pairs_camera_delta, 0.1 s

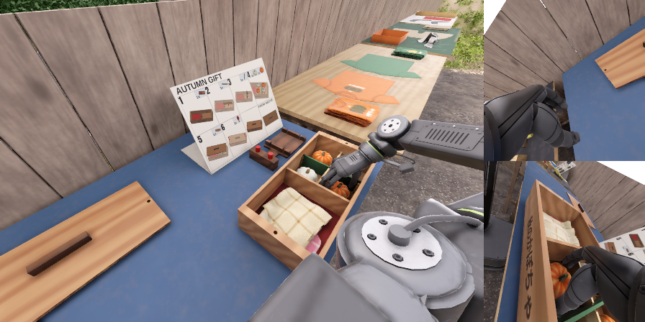R 287 76 590, -4 73 68, -99 8 -14, 74, tips 12 -4 104, 20 82 105, 6 82 106, -8 34 56, -18 33 49. L -499 366 65, 0 73 68, 89 30 -33, 44, tips 13 -11 105, 17 -67 105, 3 -68 105, -11 -68 102, -24 -70 92. Base. Head -40 43. Camera 504, 0 -73 -68

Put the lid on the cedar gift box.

R: position x=+0 y=-16 z=-15 rotation rx=+0.0 ry=+0.0 rz=+0.0 thumb thumb_x=+0 thumb_y=+0 thumb_z=+0 index index_x=+0 index_y=+0 index_z=+0 middle middle_x=+0 middle_y=+0 middle_z=+0 ring ring_x=+0 ring_y=+0 ring_z=+0 little little_x=+0 little_y=+0 little_z=+1 | L: rotation rx=+0.0 ry=+0.1 rz=-0.1 grip=+1 thumb thumb_x=+0 thumb_y=+0 thumb_z=+0 index index_x=+0 index_y=+0 index_z=+0 middle middle_x=+0 middle_y=+0 middle_z=+0 ring ring_x=+0 ring_y=+0 ring_z=+0 little little_x=+0 little_y=+0 little_z=+0 | base forward=+0 left=+0 turn_left=+0.0
